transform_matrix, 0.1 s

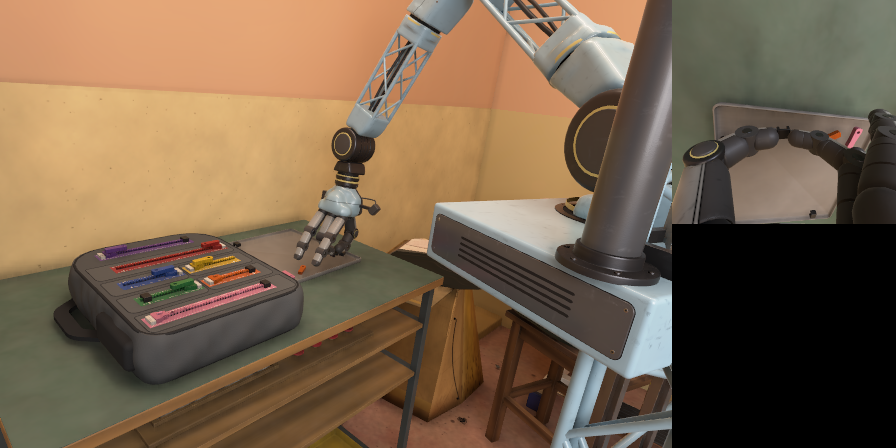R 653 134 761, -6 12 -99, -47 87 13, 10, tips 0 -19 157, 30 113 166, 0 15 159, -30 106 170. Base. Camera -307 629 1184, 85 -44 -30, -43 -90 9
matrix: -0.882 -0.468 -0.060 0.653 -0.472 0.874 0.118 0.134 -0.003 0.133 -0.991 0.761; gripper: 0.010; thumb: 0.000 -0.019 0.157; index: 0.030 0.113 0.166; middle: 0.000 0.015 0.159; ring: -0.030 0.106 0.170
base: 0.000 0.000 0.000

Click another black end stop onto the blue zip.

matrix: -0.910 -0.411 -0.051 0.647 -0.415 0.902 0.122 0.151 -0.004 0.132 -0.991 0.811; gripper: 0.000; thumb: 0.000 -0.017 0.157; index: 0.030 0.108 0.170; middle: 0.000 0.012 0.158; ring: -0.030 0.105 0.171
